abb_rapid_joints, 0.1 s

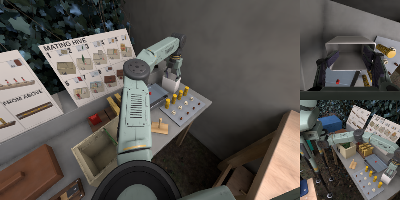R joints 4 104 98 51 74 92 -3, 807 -335 97, 0 0 -100, -79 -62 0, 75. Torso joints 618. Base. Camera 233 -21 548, 66 -18 -73, -26 -96 0
MoveAbsJ [4.2,103.9,98.2,51.2,73.9,92.5,-2.9], vmax, fine, tool0;
g_MoveTo 75.2;
Set_torso [618.3];
Set_base [0.0,0.0,0.0];

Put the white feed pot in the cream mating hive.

MoveAbsJ [4.3,104.1,98.1,51.0,73.8,92.8,-2.8], vmax, fine, tool0;
g_MoveTo 77.2;
Set_base [-0.2,0.1,0.0];
